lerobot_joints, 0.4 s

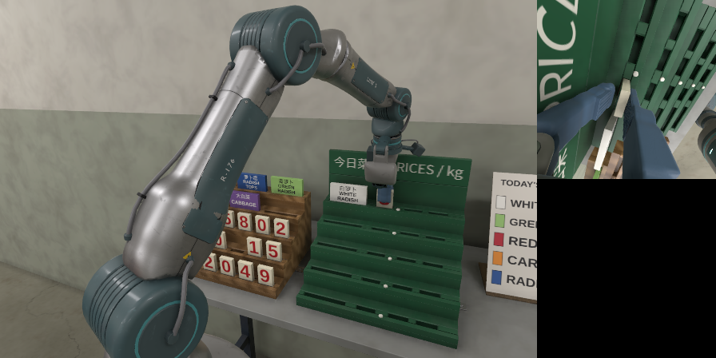R joints 21 35 82 4 56 -112, 646 -221 219, 15 0 -99, -99 1 -15, 20. Torso joints 138. Base. Camera -222 -318 593, 84 42 -35, 42 -90 -6
{"j1.pos": 20.9, "j2.pos": 34.5, "j3.pos": 81.5, "j4.pos": 3.6, "j5.pos": 56.0, "j6.pos": -112.1, "grip.pos": 22, "t1.pos": 137.7, "forward.pos": 0.0, "left.pos": 0.0, "turn_left.pos": 0.0}

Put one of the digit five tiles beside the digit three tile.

{"j1.pos": 21.2, "j2.pos": 31.7, "j3.pos": 81.6, "j4.pos": 4.7, "j5.pos": 56.6, "j6.pos": -112.8, "grip.pos": 22, "t1.pos": 137.7, "forward.pos": 0.0, "left.pos": 0.0, "turn_left.pos": 0.0}
